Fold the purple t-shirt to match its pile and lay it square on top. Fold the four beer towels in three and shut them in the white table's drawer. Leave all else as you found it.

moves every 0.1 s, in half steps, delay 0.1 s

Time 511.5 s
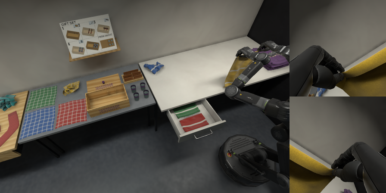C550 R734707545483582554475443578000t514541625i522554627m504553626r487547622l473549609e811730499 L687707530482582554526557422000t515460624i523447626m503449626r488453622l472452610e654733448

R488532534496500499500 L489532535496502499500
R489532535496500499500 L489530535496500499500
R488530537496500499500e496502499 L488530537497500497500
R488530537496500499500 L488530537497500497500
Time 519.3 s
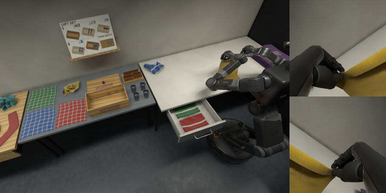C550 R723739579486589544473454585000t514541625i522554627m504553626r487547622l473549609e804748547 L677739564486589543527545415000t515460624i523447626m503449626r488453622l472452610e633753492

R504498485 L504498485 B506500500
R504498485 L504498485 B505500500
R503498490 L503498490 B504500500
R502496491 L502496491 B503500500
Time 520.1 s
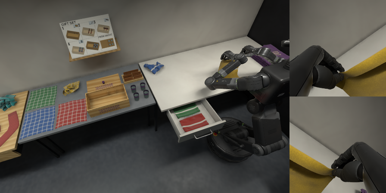C550 R723739579486589543473454585000t514541625i522554627m504553626r487547622l473549609e803749550 L677739564486589543527545415000t515460624i523447626m503449626r488453622l472452610e632754495

hold
hold
hold
R499500502 L499500502
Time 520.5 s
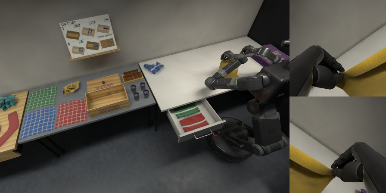C550 R723739579486589543473454585000t514541625i522554627m504553626r487547622l473549609e803749550 L677739563486589543527545415000t515460624i523447626m503449626r488453622l472452610e632754495

R498502506 L498502506
R495506512 L495506512
R495508519498500499500 L493508518498500499500
R492512525 L491512524
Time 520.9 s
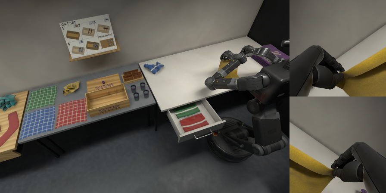C550 R723740580486589543473454585000t514541625i522554627m504553626r487547622l473549609e803749549 L676740565486589543527545415000t515460624i523447626m503449626r488453622l472452610e632754495

R490514528497500500500 L490516528498500499500
R489518532 L489518532
R488520537497500500500 L488520537497500500500
R487522538 L487522538
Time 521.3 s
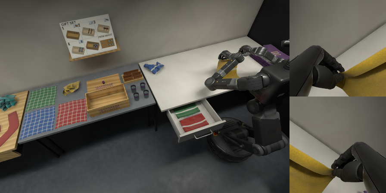C550 R721744586487590542473456586000t514541625i522554627m504553626r487547622l473549609e803750549 L674744571487590541528544414000t515460624i523447626m503449626r488453622l472452610e632754494

R487522538497498500500 L488522539498500499500
R488524537 L488522537498500499500
R489524538498500499500 L488522537498500499500
R489524535498500499500e495496503 L489524535498500499500e500496503
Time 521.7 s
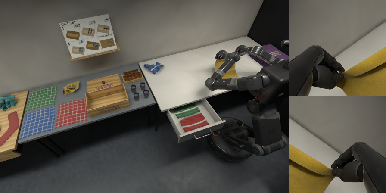C550 R718749595487591540472458586000t514541625i522554627m504553626r487547622l473549609e802751549 L671749580487591539528541413000t515460624i523447626m503449626r488453622l472452610e633755494

R488522537497500500500 L488526537498500499500
R488524537497500500500 L488526537498500499500
R488526537497500500500 L491526536496500499500
R489528535498500499500 L489526535
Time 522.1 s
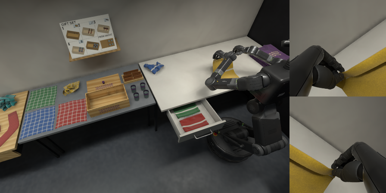C550 R715755603488592537472461587000t514541625i522554627m504552626r487547622l473549609e800751549 L669755588488592538529540413000t515460624i523447626m503449626r488453622l472452610e633755495

R489528535498500499500 L489526535498500499500
R489526535498500499500 L488528534498500499500
R489526535497500500500 L488528534498500499500
R489526535497500500500 L489526535498500499500
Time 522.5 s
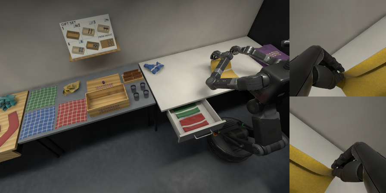C550 R713761611489593536471463588000t514541625i522554627m504552626r487547622l473549609e797751549 L666761595489593535529537412000t515461624i523447626m503449626r488453622l472452610e635755497

R489526535498500499500 L489526535
R489524535 L488524537500500500500
R489524535500500500500 L488524537499500502500
R488524537 L488524537
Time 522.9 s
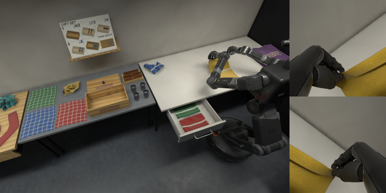C550 R710767618489593534471464589000t514541625i522554627m504552626r487547622l473549609e793751550 L664767603489593534529536411000t515461624i523447626m503449626r488453622l472452610e638755499

R488524537498500499500 L489524535498500499500
R490522534e480490509 L489522532
R491518529 L490518528
R494514523 L494514523e507490514
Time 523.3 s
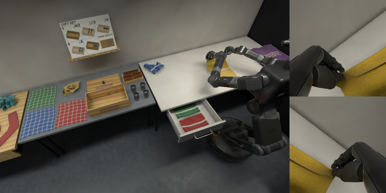C550 R708773626490594533470466589000t514541625i522554627m504552626r487547622l473549609e789750551 L661773611489594533529534411000t515461624i523447626m503449626r488453622l472452610e641753503

R493510518 L493510518
R494508513 L494508513500500500500
R498504509 L498504509
R499500504 L499500504
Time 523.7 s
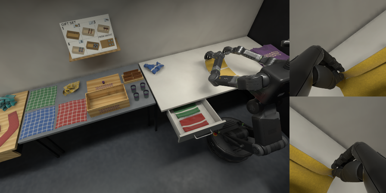C550 R706776631490594533471466589000t514541625i522554627m504552626r487547622l473549609e786750552 L659776616489594533529534411000t515461624i523447626m503449626r488453622l472452610e643752505

hold
hold
hold
R502496491497500500500 L502496491498500499500
R501494486494500501500 L501494486496500499500
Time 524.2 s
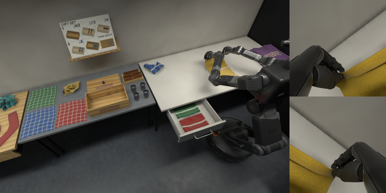C550 R706776632490594533471465589000t514541625i522554627m504552626r487547622l473549609e785750552 L659776617489594533529534411000t515461624i523447626m503449626r488453622l472452610e643752505

R504492480493502499500 L504492480494500498500
R506492474494502498500 L503490474493500499500
R507494467493500496500 L507494467493500499500
R508498462491500498500 L508498462491500498500
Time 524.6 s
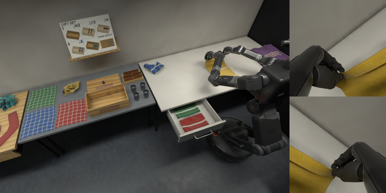C550 R707775628490595529471469591000t514541625i522554627m504552626r487547622l473549609e786750552 L660775613490595529530531410000t515461624i523447626m503449626r488453622l472452610e642752504

R509502458491500498500 L509502458493500496500
R510506456494500498500 L509504458494500498500
R510506459494500498500 L510508459494500498500
R512508461494500498500 L510508459494500498500
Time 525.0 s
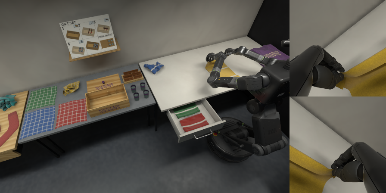C550 R708776620492597524471475592000t514541625i522554627m504552626r487547622l473549609e789752550 L662776605492597525530526408000t515461624i523447626m503450626r488453622l472452610e639754501

R509512461493500496500e515504494 L512510461491500498500
R509514461491500498500 L511512462491500498500
R509516464491500498500 L509516464493500496500
R512518463491500498500 L509520464494500498500
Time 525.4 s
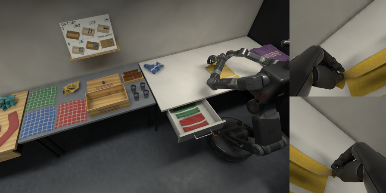C550 R711778612494598519470480593000t514541625i522554627m504552626r487547622l473549609e793753549 L664778597493598520530521407000t515461624i523447626m503450626r488453622l472452610e638757497

R511520465494500498500 L511522465493502499500e492508485
R510522466494500498500 L511524465491502498500
R508524468494500498500 L508524468493500496500
R507524470494500498500 L510526469494500498500
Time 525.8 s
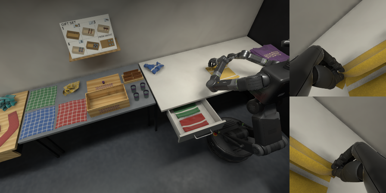C550 R713783604495599515470485594000t514541625i522554627m504552626r487547622l473549609e796756546 L666783589495599515530516406000t515461624i523447626m503450625r488453622l472452610e636759493

R509528471494500498500 L509526471494500498500
R507528472494500498500 L507530472493500499500
R506528477494500498500 L505526478
R505524481496500499500 L504522483496500499500
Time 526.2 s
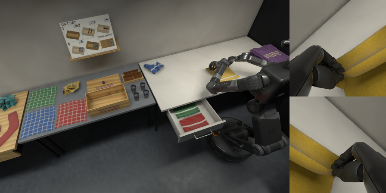C550 R715789598496599510470489595000t514541625i522554627m504552626r487547622l473549609e797759544 L668789583497599510531511405000t515461624i523447626m503450625r488453622l472452610e636762489

R504518485 L504518485
R502512488 L503512490
L502506494
R500500497498500499500
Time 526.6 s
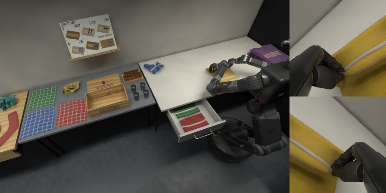C550 R715794595497600508470491595000t514541625i522554627m504552626r487547622l473549609e799761542 L669794580497600509531509405000t515461624i523447626m503450625r488453622l472452610e636764487

hold
hold
hold
hold
hold
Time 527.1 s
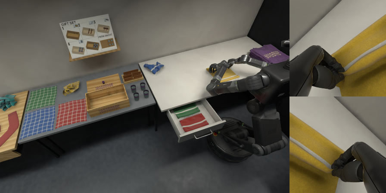C550 R715794595497600508470492595000t514541625i522554627m504552626r487547622l473549609e798761542 L669794580497600509531509405000t515461624i523447626m503450625r488453622l472452610e636764487

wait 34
R503496497503498503500 L501494496503500500500
R504492495506498502500 L501490493504500501500
R505488494509500502500 L501488493506500502500
R504488495509500502500 L502486494506500502500
L501490496504500501500
